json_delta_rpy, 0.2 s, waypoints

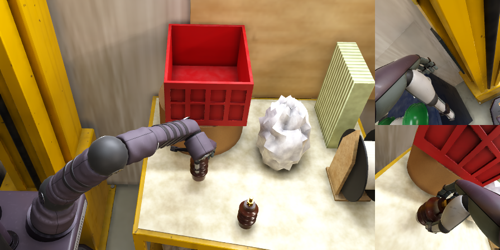R 294 -644 945, 0 0 -100, 98 -21 0, 60, tips 15 4 140, 21 79 141, 4 79 141, -13 70 135, -28 74 121. L 325 289 1436, 0 0 -100, -100 0 0, 114, tips 15 24 137, 21 -109 141, 4 -109 141, -13 -110 136, -28 -111 118. Camera -610 -599 2116, 68 0 -73, 1 -100 1

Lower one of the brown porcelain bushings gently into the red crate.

{"right": {"position": {"x": 14.1, "y": -2.6, "z": 114.0}, "rotation": {"roll": 0.1, "pitch": 0.0, "yaw": 0.5}, "grip": 0.40, "thumb": {"thumb_x": 2.0, "thumb_y": 44.0, "thumb_z": -9.4}, "index": {"index_x": -1.1, "index_y": -27.2, "index_z": -7.3}, "middle": {"middle_x": -0.1, "middle_y": -17.1, "middle_z": -4.4}, "ring": {"ring_x": 0.4, "ring_y": -3.8, "ring_z": -1.1}, "little": {"little_x": 0.0, "little_y": -0.2, "little_z": 0.0}}, "left": {"position": {"x": 0.1, "y": 0.7, "z": -0.2}, "rotation": {"roll": -0.1, "pitch": 0.0, "yaw": 0.0}}}
